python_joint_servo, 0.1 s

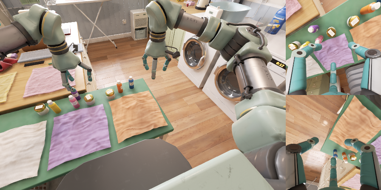R joints 94 43 -79 95 -132 129 96, 519 -248 196, -1 0 -100, 0 100 0, 74, tips 0 -51 146, 36 21 147, -36 21 147. L joints 99 19 -91 74 -121 115 -68, 579 98 184, 0 0 -100, 9 -100 0, 75, tips 0 52 147, 37 -21 147, -37 -21 147. Torso joints 322. Base. Head -21 48. Camera 100 -29 555, 62 -24 -75, -36 -93 0
right.servo_j([1.638, 0.751, -1.386, 1.658, -2.308, 2.253, 1.680])
right.gripper.move(0.074)
right.move_thumb(0.000, -0.051, 0.146)
right.move_index(0.036, 0.021, 0.147)
right.move_middle(-0.036, 0.021, 0.147)
left.servo_j([1.726, 0.338, -1.591, 1.298, -2.107, 2.008, -1.189])
left.gripper.move(0.075)
left.move_thumb(0.000, 0.052, 0.147)
left.move_index(0.037, -0.021, 0.147)
left.move_middle(-0.037, -0.021, 0.147)
torso.move(0.322)
base.move(0.000, 0.000, 0.000)
head.move(-0.364, 0.843)

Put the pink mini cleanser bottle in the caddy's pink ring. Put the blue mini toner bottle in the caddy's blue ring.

right.servo_j([1.602, 0.648, -1.398, 1.513, -2.332, 2.196, 1.665])
right.gripper.move(0.060)
right.move_thumb(0.000, -0.040, 0.146)
right.move_index(0.032, 0.018, 0.147)
right.move_middle(-0.032, 0.018, 0.147)
left.servo_j([1.697, 0.368, -1.600, 1.284, -2.116, 1.980, -1.193])
left.gripper.move(0.061)
left.move_thumb(0.000, 0.043, 0.147)
left.move_index(0.032, -0.018, 0.147)
left.move_middle(-0.032, -0.018, 0.147)
